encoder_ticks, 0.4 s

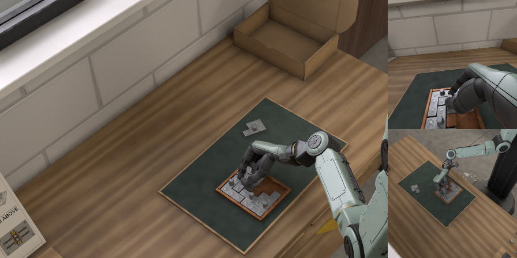R joints 37 5 80 49 -63 -19, 578 -133 39, 21 60 -77, 95 -32 0, 1, tips 21 41 149, 22 68 151, 8 54 76, -14 52 68. Torso joints 794. Base. Camera -140 700 1479, 49 -45 -74, -71 -70 -5
2466,2108,2963,2606,1337,1835,1,21,41,149,22,68,151,8,54,76,-14,52,68,794,0,0,2048

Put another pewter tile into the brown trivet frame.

2466,2108,2964,2606,1336,1836,2,22,40,149,22,69,151,8,54,76,-14,52,68,794,0,0,2048
